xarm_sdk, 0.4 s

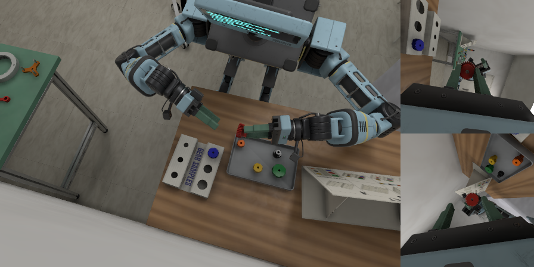R 561 -27 1033, 24 92 -32, -61 -12 -78, 64. L 553 78 1017, 33 -94 -13, 0 -13 99, 30. Base. Camera 887 71 1792, -34 -16 -93, -34 94 -3
right.set_servo_cartesian([560.9, -26.9, 1033.0, -112.2, 32.1, -26.6])
right.set_gripper_position(497)
left.set_servo_cartesian([553.2, 78.4, 1016.7, 97.2, -2.8, 19.1])
left.set_gripper_position(230)
base.move(0.0, 0.0, 0.0)

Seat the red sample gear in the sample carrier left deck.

right.set_servo_cartesian([557.5, -14.3, 1034.6, -106.4, 37.2, -26.1])
left.set_servo_cartesian([557.8, 69.5, 1032.0, 90.7, 0.0, 20.0])
left.set_gripper_position(0)
base.move(0.0, 0.1, 0.0)
